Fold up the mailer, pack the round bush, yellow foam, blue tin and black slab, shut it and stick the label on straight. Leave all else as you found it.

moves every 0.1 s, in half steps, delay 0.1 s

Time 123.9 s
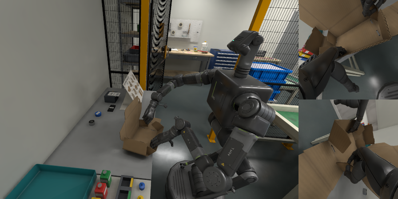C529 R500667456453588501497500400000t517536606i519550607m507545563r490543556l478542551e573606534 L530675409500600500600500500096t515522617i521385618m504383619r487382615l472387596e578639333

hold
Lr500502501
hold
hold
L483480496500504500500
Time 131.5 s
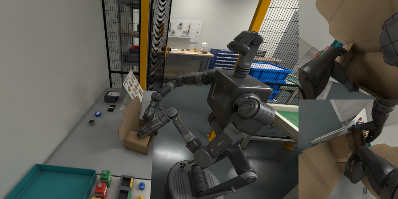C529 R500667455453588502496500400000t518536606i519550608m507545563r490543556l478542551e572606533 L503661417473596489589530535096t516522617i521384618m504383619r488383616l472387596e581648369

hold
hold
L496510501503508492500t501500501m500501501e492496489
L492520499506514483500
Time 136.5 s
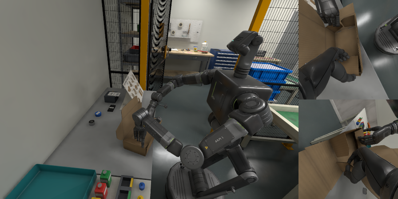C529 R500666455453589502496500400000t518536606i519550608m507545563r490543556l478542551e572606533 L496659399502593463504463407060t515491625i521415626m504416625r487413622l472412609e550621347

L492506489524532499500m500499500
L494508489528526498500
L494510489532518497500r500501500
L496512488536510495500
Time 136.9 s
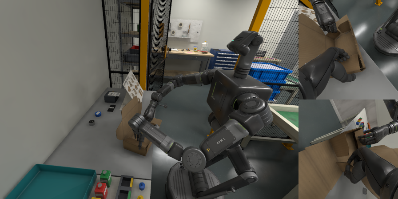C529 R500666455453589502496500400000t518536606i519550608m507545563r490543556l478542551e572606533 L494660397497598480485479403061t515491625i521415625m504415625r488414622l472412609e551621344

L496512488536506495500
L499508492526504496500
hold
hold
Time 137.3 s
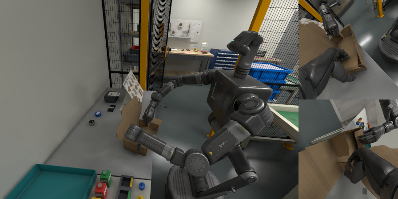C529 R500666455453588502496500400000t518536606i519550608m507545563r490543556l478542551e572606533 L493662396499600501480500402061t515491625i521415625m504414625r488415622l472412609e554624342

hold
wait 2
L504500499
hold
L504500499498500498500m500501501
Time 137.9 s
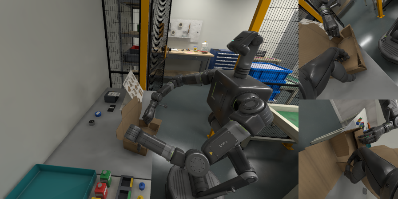C529 R500666455453589502496500400000t518536606i519550608m507545563r490543556l478542551e572606533 L493663397499600500480500402061t515491625i521415625m504414625r488415622l472412609e554624342

hold
hold
Lm500502500
L496500503500502500500t500496500i500505500m500501500r500505500l500507500
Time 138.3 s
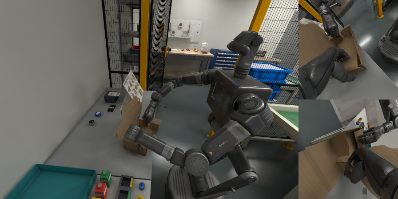C529 R500666455453588502496500400000t518536606i519550608m507545563r490543556l478542551e572606533 L493663397500600500480500402061t515491625i521415625m504414626r488415622l472412609e554624342

L485500508500504500500t500490500i500511500r500511500l500512500
L479502511500508500500t500490500i500512500r500512500l500513500
L479504509500512500500t500490500i500512500r500505500l500506500
L486510502500514500500t500495499i500503499m500503499l501500500
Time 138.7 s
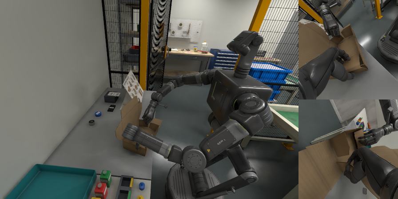C529 R500666455453589502496500400000t518536606i519550608m507545563r490543556l478542551e572606533 L491663398500600500477500403048t515484625i521426626m504415626r488424622l472425609e552622345

L494512499500516502500t500494498r500502499l500498500
L499518496500514502500t500490498i499503499m500506499l500501500
L499522496500512500500t500492499i499505500
L499526496500510500500t500495500
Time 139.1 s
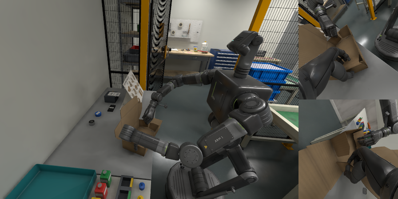C529 R500667455453588502496500400000t518536606i519550608m507545563r490543556l478542551e572606533 L489666398500600500467500406038t515478624i521429625m504421625r488426621l473425609e548619349

L502526498500508500500t500494499i500505499m500502500l500502500
L502526498t500492499i500505499m500503500l500503500
L501524496t500491498i500506499m500503500
L502522498t500490498m500503500l500502500
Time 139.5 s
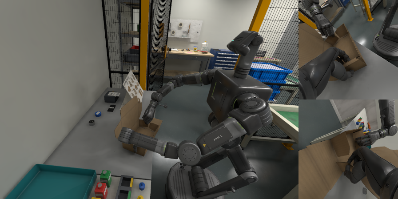C529 R500667455453588502496500400000t518536606i519550608m507545563r490543556l478542551e572606533 L489670397500600500463500407033t515476624i521432624m504423625r488426621l473428609e548619351

Lt501489498i500506500m500502500r500501500
Lt501489498i500507499m500502500l500501500
Lt501488498i500508499m500502500l500502500
Lt501486497i500509498m500503499r500501500
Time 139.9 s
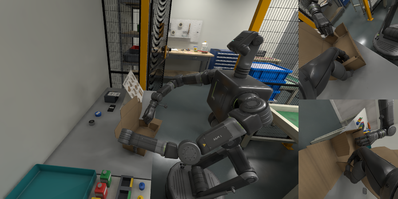C529 R500667455453588502496500400000t518536606i519550608m507545563r490543556l478542551e572606533 L488671397500600500463500407030t515474623i521433625m504426625r488427621l473429609e548619352

L504508499t501484496i500509498m500503499l500502500
L504508497t501483496i500510498m500503500r500502500l500502500
L504506497t501482496i499511498m500502500
L504504497500498500500t501482495i499512497m500502500r500502500
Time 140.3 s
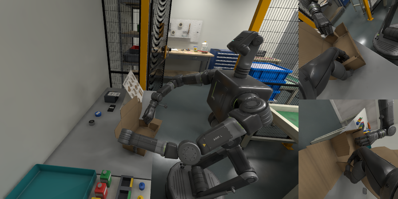C529 R500667455453588502496500400000t518536606i519550608m507545563r490543556l478542551e572606533 L488671397500600500463500407026t515472623i521433625m504430624r488428621l473432609e548619351

L504504497t502481494i499514496m500503499r500502500l500502500
L502502498t502480494i500516496m500504499
L501500496498498500500t502479493r500502500
Lt502478493i500517495r500502500
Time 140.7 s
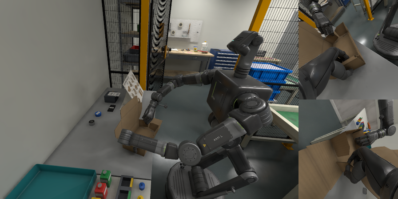C529 R500667455453589502496500400000t518536606i519550608m507545563r490543556l478542551e572606533 L488671396500600500464500407024t515471623i521433625m504431624r488430621l473434609e548619351

L501498496500498500500t503477492i499518494m500504499r500502500l500501500
L501498494500498500500t503476492i499519494m500505499r500503500
L501496494t503475491i499520494m500506499l500502500
L501496494500498500500t503474490i499521493m500507498r500504499
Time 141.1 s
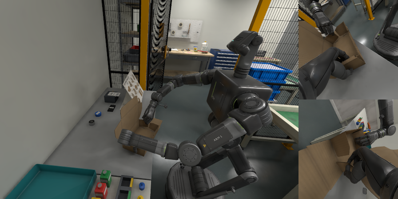C529 R500667455453588502496500400000t518536606i519550608m507545563r490543556l478542551e572606534 L488671396500600500466500406021t515469623i521434626m504432624r488432622l473434609e548619350

Lt503473490i499522493m500507498r500505499l500502500
Lt504471489i498523492m500507498
hold
Rt502516489 Lt504470487m500507497r500505499l500502500
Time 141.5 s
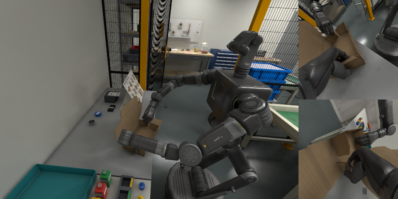C529 R500667455453588502496500400000t518536606i519550608m507545563r490543556l478542551e572606533 L488671395500600500466500406020t515469624i521435626m504433624r487433621l473435609e548620350

Lt505469486i500524491
hold
Lt505467485i500524490m501508497r501505498l500503499
hold
Lt505466484i499525490r501506498
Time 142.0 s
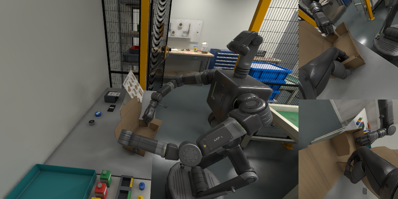C529 R500667455453589501496500400000t518536606i519550608m507545563r490543556l478542551e572606533 L488671395500600500466500406019t514468623i520436626m504434624r487433621l472436609e548619350

Lt506465483i500526489r500505499
Lt506464482m500508497
hold
hold
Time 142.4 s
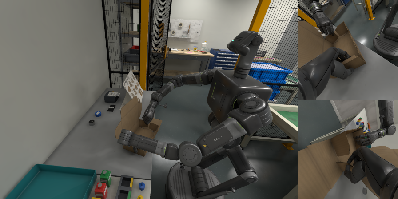C529 R500667455453589501496500400000t518536606i519550608m507545563r490543556l478542551e572606533 L488671395500600500466500406017t518468624i529437625m505435624r488435621l473437609e548619350

hold
Lr500505499l501502500
hold
Lt502463482i490525489r501505498
hold
Li491526488r501505498l501501500
hold
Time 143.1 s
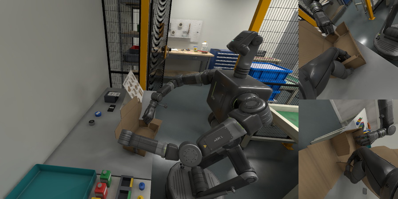C529 R500667455453589501496500400000t518536606i519550608m507545563r490543556l478542551e572606533 L488671395500600500466500406017t517468624i526438625m504435624r488435621l473437609e548620350

hold
Li498525489
hold
hold
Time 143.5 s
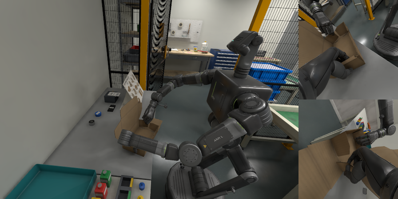C529 R500667455453589502496500400000t518536606i519550608m507545563r490543556l478542551e572606533 L488671395500600500466500406017t512468623i516437625m504436623r488435621l474437609e548619350

Lt510463482i505523491r500504499
Lt507471488i504519493m501504498r500503499l500501500
L500500502498502500500t501490497i500506498m500502499r500501500
L500504502498506500500t497500500i494500500m499500500r500499500l499499500
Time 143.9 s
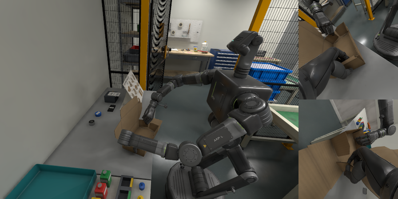C529 R500667455453589502496500400000t518536606i519550608m507545563r490543556l478542551e572606533 L488671395500600500466500406017t514469624i521437625m505435623r488435621l475437609e548619350

L500508502500506500500t498501499i496499499m499499500r500499500l500498500
L500516502500504500500t499500499i498499499m500498500r500498500l500497500
L500520502t499499499i499499499m500498500r500498500
L500520500i499500500
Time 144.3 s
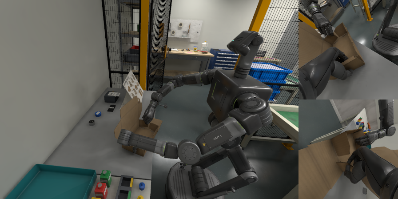C529 R500667455453588502496500400000t518536606i519550608m507545563r490543556l478542551e572606533 L488672396500600500462500407023t512472624i516435625m504434623r488434621l474435609e547618352

L502514498t503496500i505501500m500498502r499504501l498500500
Lt504489498i505506499m501500501
Lt505481495i504510498m501503500r500502500
Lt504479494i501510497m500504499r501504499
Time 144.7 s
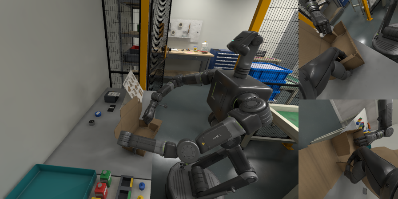C529 R500667455454589502496500400000t518536606i519550608m507545563r490543556l478542551e572606533 L487674396500600500462500407025t513472624i519434625m504431625r487434622l473435609e547619353

L504502499t503483495r501504499
Lt502489497i500506498l500501500
Lt501493498i500504499m500501500r500503499
Lt502486496i500509498m500502500r500504499
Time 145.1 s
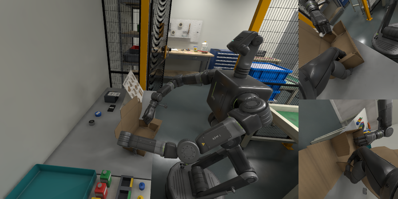C529 R500667455454589502496500400000t518536606i519550608m507545563r490543556l478542551e572606533 L487674396500600500462500407019t514469623i521436625m504434624r488435622l472435609e547619353

L502498500502500500500t504472489i499516495m501506498r500506498
L501496496504500499500t505463482i499521492m501508497r500507498
L499492496506500499500
L499492496506500497500t505467483i500521491m500509497r501507497l500502500
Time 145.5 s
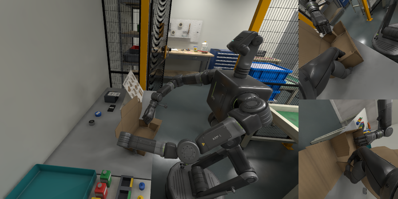C529 R500667455454589502496500400000t518536606i519550608m507545563r490543556l478542551e572606534 L488674395500600501462501407012t514464622i519438624m505436624r488436621l472436609e547619353

L499494496508500497500t505468484i501522491r501508497
L499496496510500497500
L499496496510498497500i500522491m500509496l501503499
L499496496508498497500
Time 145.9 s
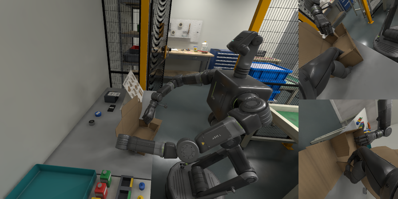C529 R500667455453589502496500400000t518536606i519550608m507545563r490543556l478542551e572606534 L487674395503600507462507408009t515461622i522438625m504437624r488437621l473436609e546618353

L499498496
L499498496
hold
Lt506471485i503521491r501508497
hold
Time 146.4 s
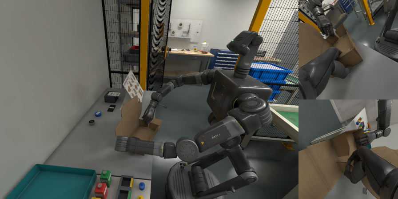C529 R500667455453588502496500400000t518536606i519550608m507545563r490543556l478542551e572606534 L487674395504600509462510408008t513461621i517439624m504437624r488437621l472436609e546617354

hold
L500502498
L502508498
L502512500t504472486m501509496l502503499
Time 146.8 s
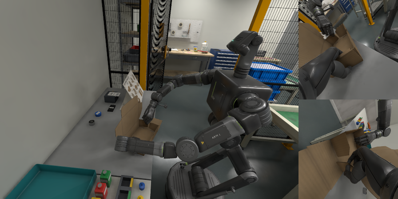C529 R500667455453589502496500400000t518536606i519550608m507545563r490543556l478542551e572606534 L487674394504600509462509408008t514461621i519439625m504437624r488437621l472436609e546617354

L502510500
L502510500
Ll501501500
hold
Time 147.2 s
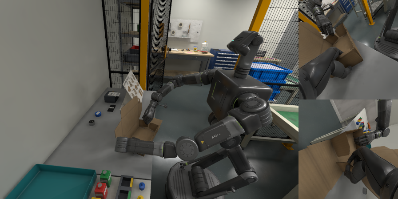C529 R500667455453588502496500400000t518536606i519550608m507545563r490543556l478542551e572606533 L487675394504600509462510408008t514461622i519439624m505438624r488437621l473437609e545616355

hold
L502502498
L502496498
L502494500
L502494500
